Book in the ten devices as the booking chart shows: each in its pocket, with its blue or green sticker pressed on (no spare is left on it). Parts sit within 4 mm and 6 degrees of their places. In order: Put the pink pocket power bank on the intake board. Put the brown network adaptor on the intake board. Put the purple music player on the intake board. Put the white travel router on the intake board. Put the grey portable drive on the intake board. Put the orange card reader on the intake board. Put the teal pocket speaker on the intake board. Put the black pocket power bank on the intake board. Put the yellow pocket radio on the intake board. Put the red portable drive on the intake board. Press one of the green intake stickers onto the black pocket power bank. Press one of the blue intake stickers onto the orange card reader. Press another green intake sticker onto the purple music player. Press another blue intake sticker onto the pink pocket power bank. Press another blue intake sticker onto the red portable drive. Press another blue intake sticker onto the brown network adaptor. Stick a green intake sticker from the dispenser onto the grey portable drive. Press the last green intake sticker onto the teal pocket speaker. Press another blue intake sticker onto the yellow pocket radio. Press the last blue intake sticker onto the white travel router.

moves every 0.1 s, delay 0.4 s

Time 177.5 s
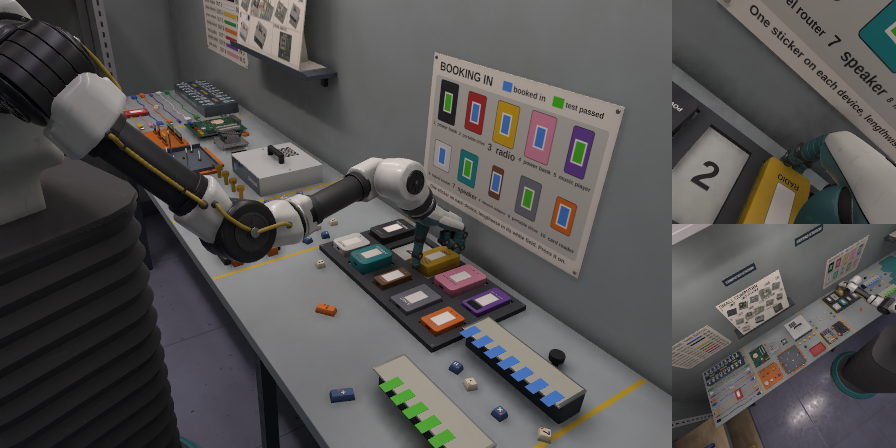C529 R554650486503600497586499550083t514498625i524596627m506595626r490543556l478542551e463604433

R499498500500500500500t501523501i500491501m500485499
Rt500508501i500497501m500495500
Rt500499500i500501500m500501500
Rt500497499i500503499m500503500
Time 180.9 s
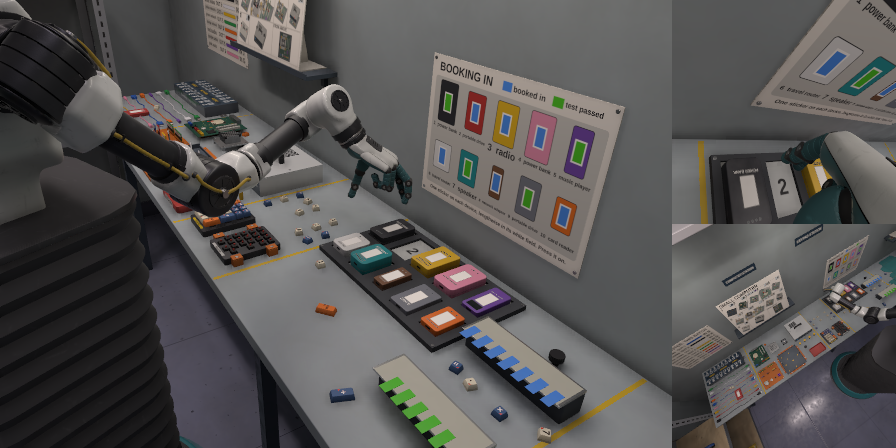C529 R524630517500600500599500485096t515489623i523602625m506605626r490540566l479539560e444600464

hold
B501501501
B502505503
B505510505
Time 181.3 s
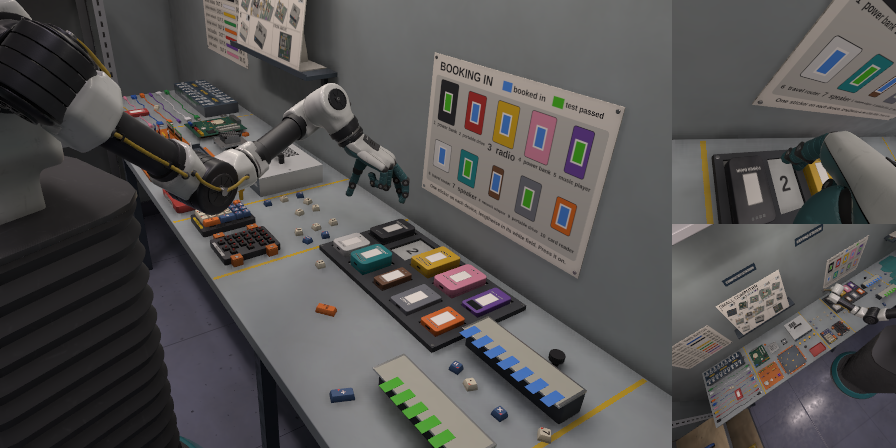C529 R524630517500600500599500484096t515489623i523602625m506605626r490540566l479539560e443600465

B508516509
B511522512
B513527515
B516532518
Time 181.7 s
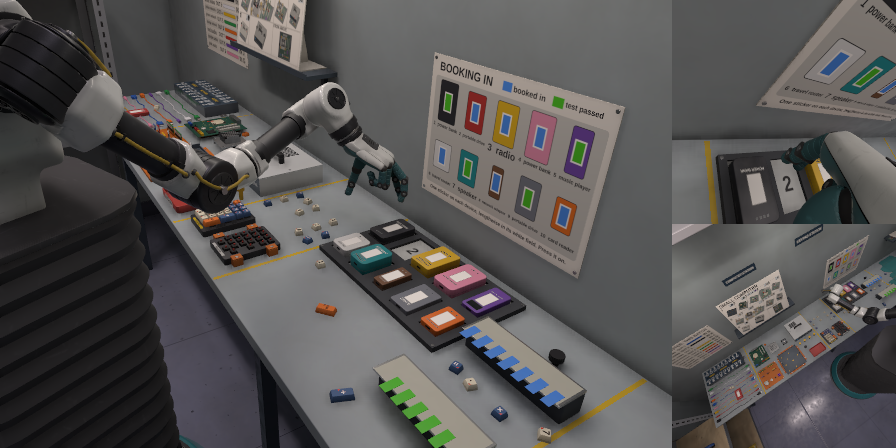C529 R523630519500600500599500484096t515489623i523602625m506605626r490540566l479539560e443600467

B518536521
B520541523
B522545525
B524549528
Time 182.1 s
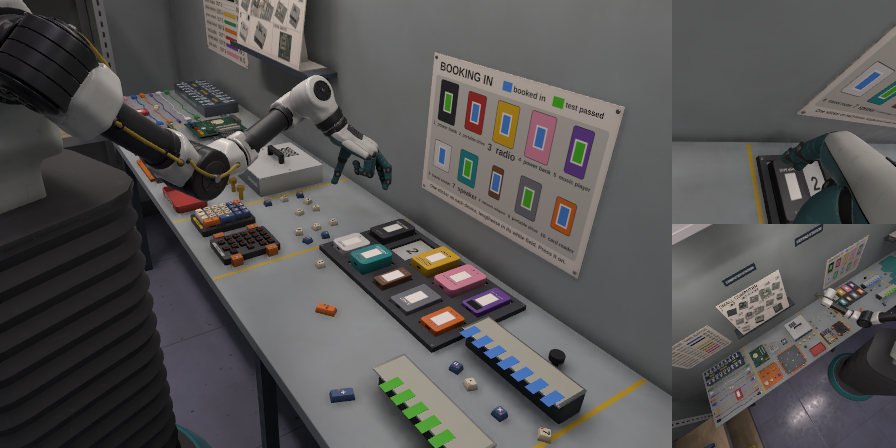C529 R514630535500600500599500488096t515489623i523602625m506605626r490540566l479539560e437599478

B526552530
B527556532
B528559533
B529561534
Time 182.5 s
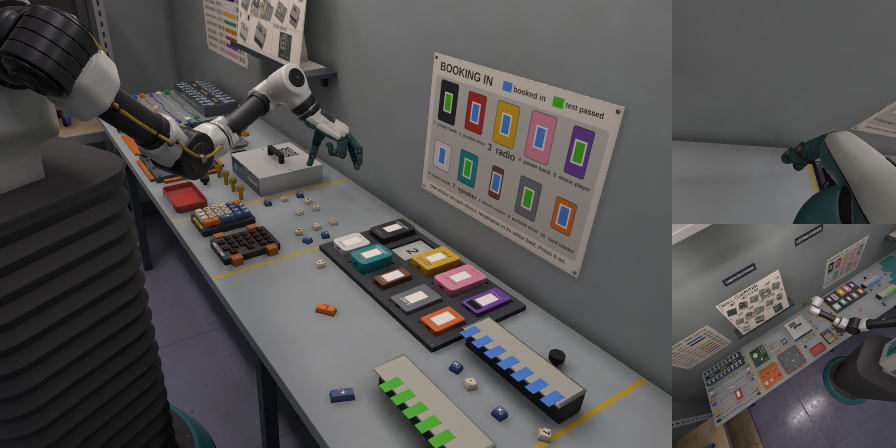C529 R498630564500600500600500495096t515489623i523602625m506605626r490540566l479539560e426599500

B530563535
B530564536
B531566537
B532566538
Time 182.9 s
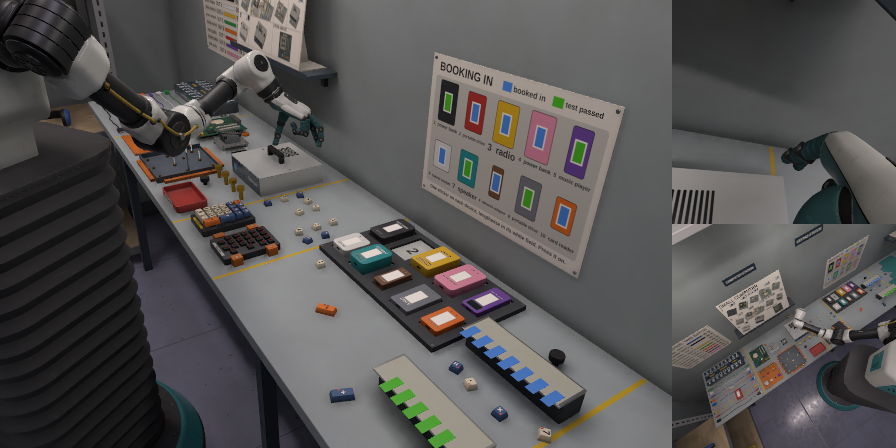C529 R472630600500600500600500505096t515489623i523602625m506605626r490540566l479539560e407599528

B532566537
B531565537
B530564536
B530563535
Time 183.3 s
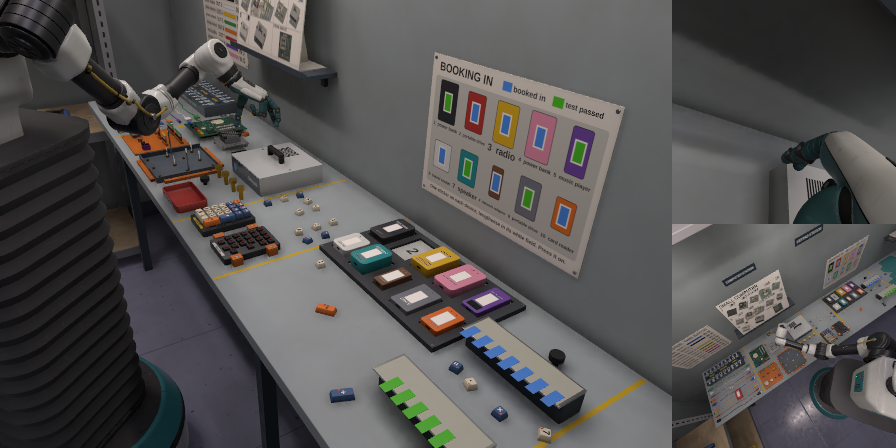C529 R439630637500600500599500516096t515489623i523602625m506605626r490540566l479539560e383600559

R499498498 B529561534
B528559534
B527557532
B526553530
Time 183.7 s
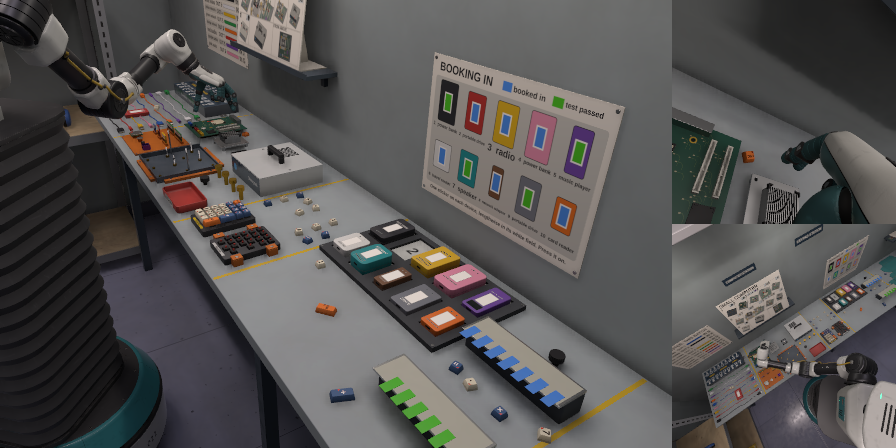C529 R401630672500600500596500527096t515489623i523602625m506605626r490540566l479539560e354600587

B524549528
B522545526
B520541523
B518536520
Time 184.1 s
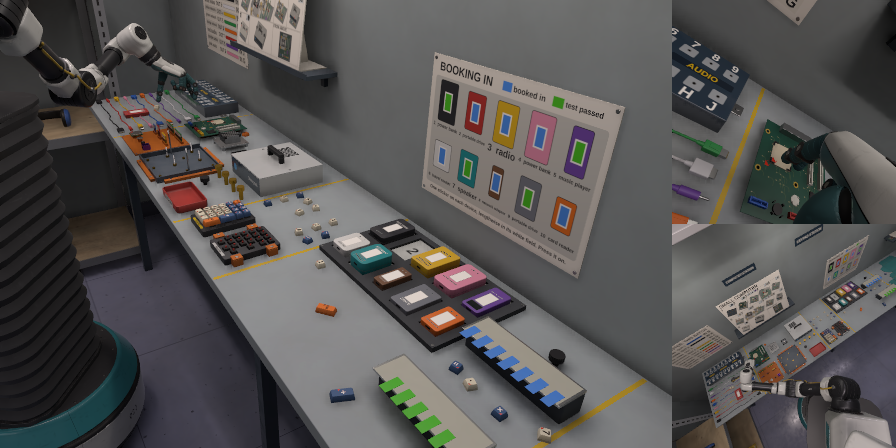C529 R365630698500600500593500537096t515489623i523602625m506605626r490540566l479539560e326600610

B516532518
B513527516
B511522513
B508516509
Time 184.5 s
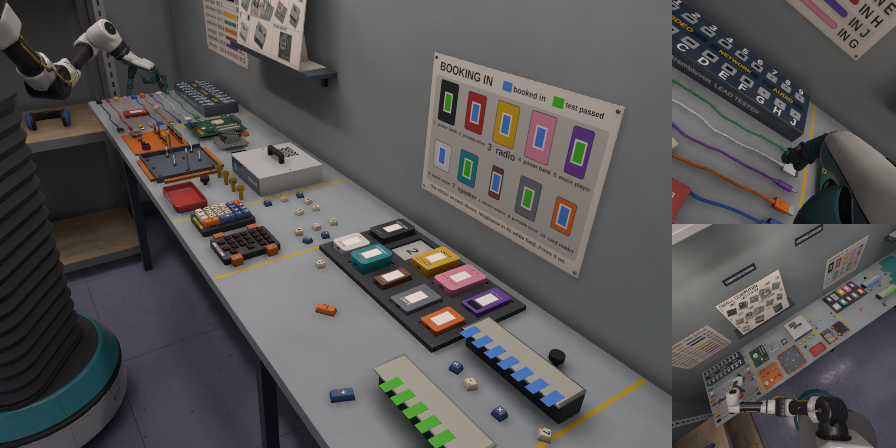C529 R335630716500600500590499544096t515489623i523602625m506605626r490540566l479539560e302600626

B505511506
B503506503
hold
hold
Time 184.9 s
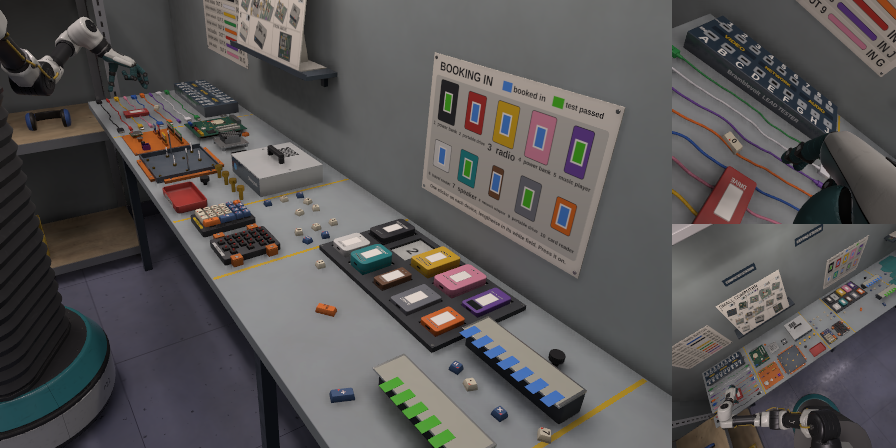C529 R317630725501600500588499548096t515489623i523602625m506605626r490540566l479539560e287600634

hold
hold
hold
hold
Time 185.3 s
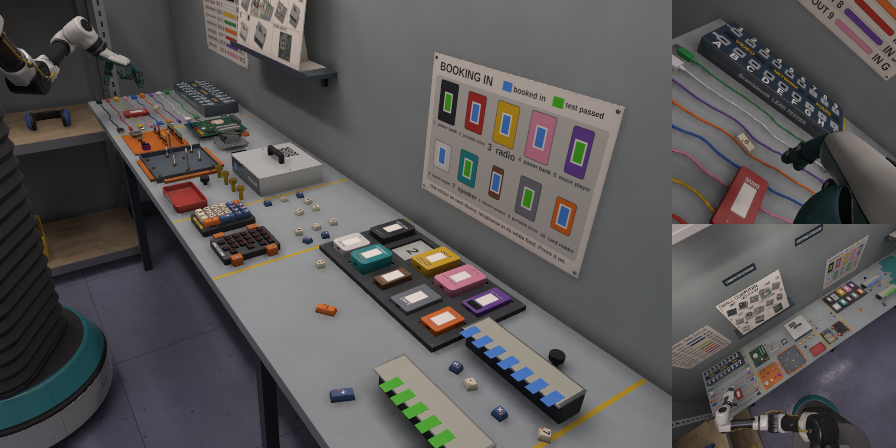C529 R314630727500600500587500549096t515489623i523602625m506605626r490540566l479539560e283600636

hold
hold
R504509504i500501500m500501500
R509521509500499500500t500508502i500498501m500497500r500500499l500500499
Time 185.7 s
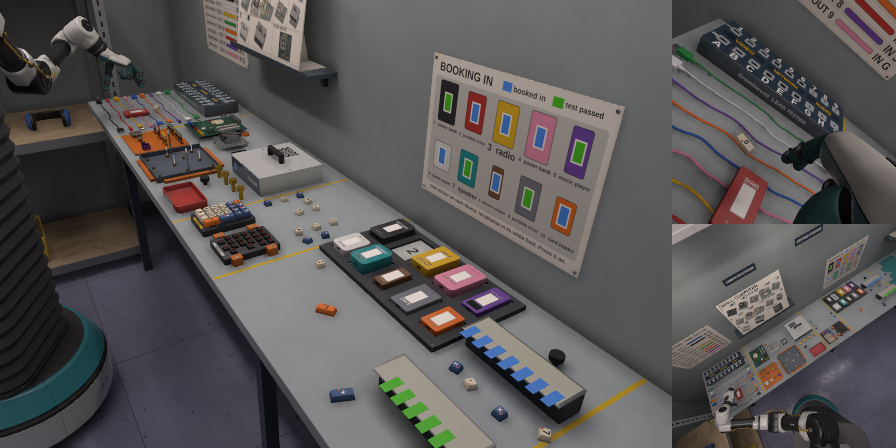C529 R314630727500600500587500549096t515489623i523602625m506605626r490540566l479539560e283600636

R511531511t500503501i500499500r500499500
R510534510500499500500t500511502i500494501m500494500r500500499
R507534506t500499500i500502499m500501500r499500500
R502532502t500497499m500501499l500500501
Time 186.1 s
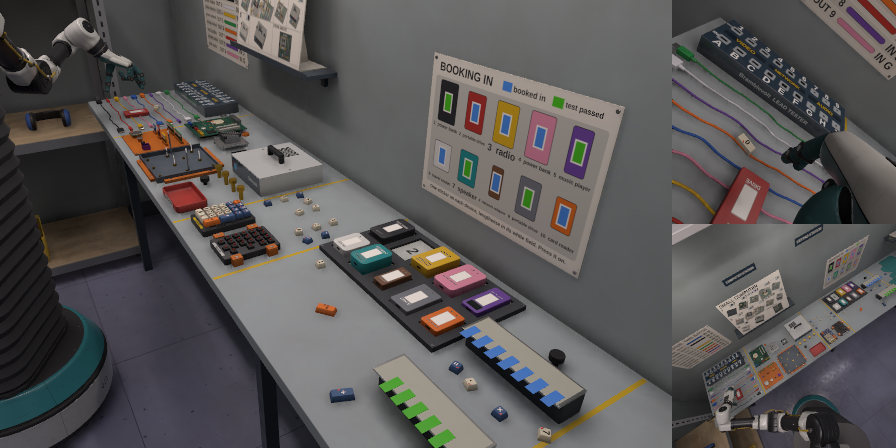C529 R315632728500600500587500549096t515489624i523603625m506605626r490540566l479539560e284599636

R500526500
R499518499
R499507499r501500500
R499502499
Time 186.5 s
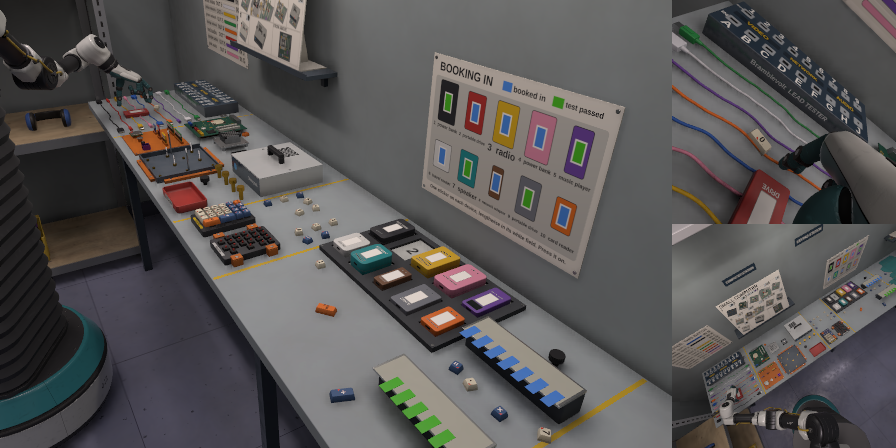C529 R319646732500600499587500550088t515496625i523596627m506601626r490540566l479539559e287597639

hold
hold
hold
hold
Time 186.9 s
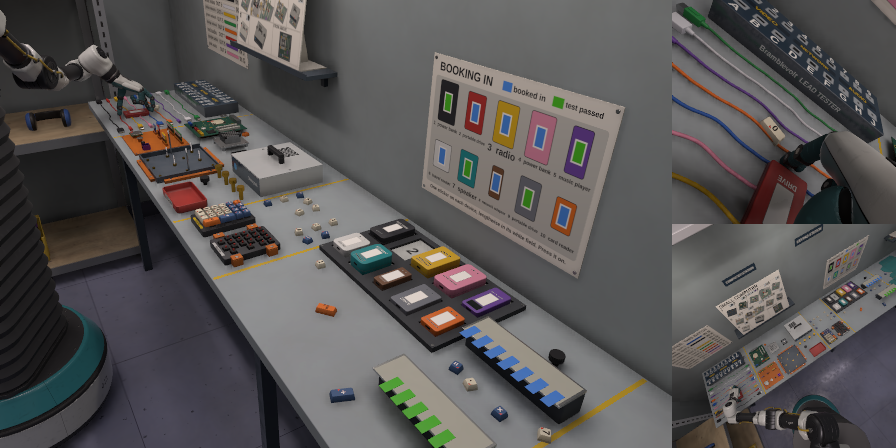C529 R319653732500600500587500550093t516492624i523598627m506602625r490540566l479539560e287597639

Rt499506501i501502499m500494501
Ri501502499
Rt500506500m500494500
Rm501495500
Rt500498500i500506499m501495500
Ri500508498m500495500
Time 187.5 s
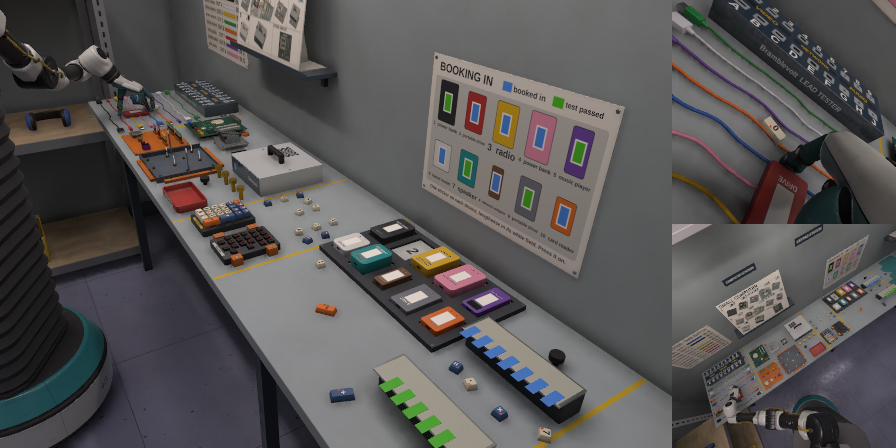C529 R319654732500600500587500550089t515494625i523597627m506599625r490540566l479539560e287597639

Rt500514501i500501500m500495500r500500499l500500499
Rt501529500i499491502m500490499r500500497l500500497
R499495499t501539497i499484503m500485498l501500497
R499485499t500532497i499487502m500478497r500500497
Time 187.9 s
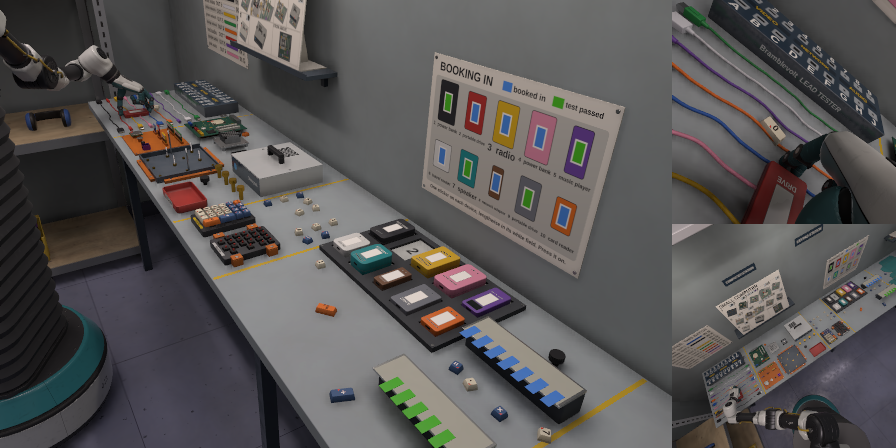C529 R319654732500600500587500550086t515496624i524599626m507593625r490540566l479539560e287597639

R499472499m500476497r500500497l501501498
R501462497500499500500l500500498
R504457493r500500497l500500498
R512458485500497500500m499478498r499500497l500500498
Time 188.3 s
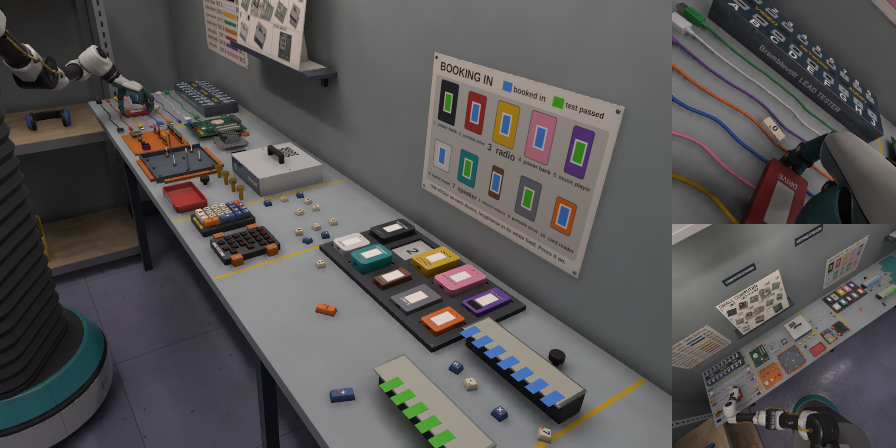C529 R319653732500600500587500550078t516503625i523597627m506596625r491540563l479539557e287597639

R519462478500495500500
R527469470500493500500i500489502r500501497l500501498
R530475467500493500500
R527480469500494500500
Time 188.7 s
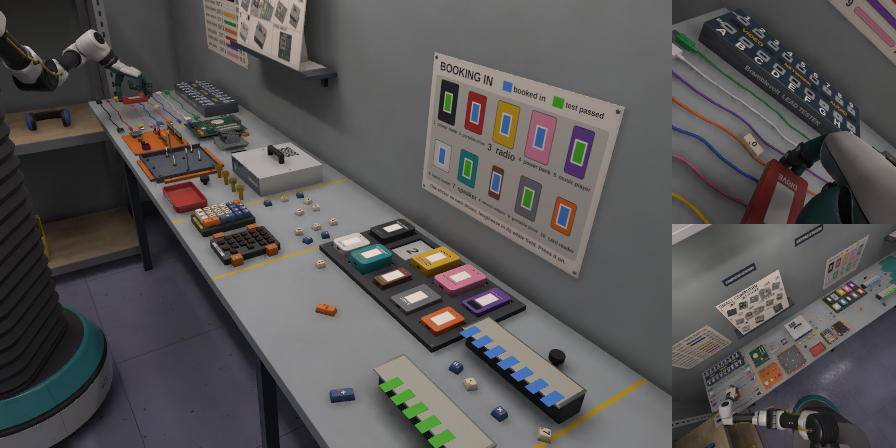C529 R320639730500600500586500551078t515502625i523596627m506595625r491540560l479540555e288598638

R521484476500495499500r499501499l500501498
R511490486
hold
R499498499499500500500t499532498r500502499
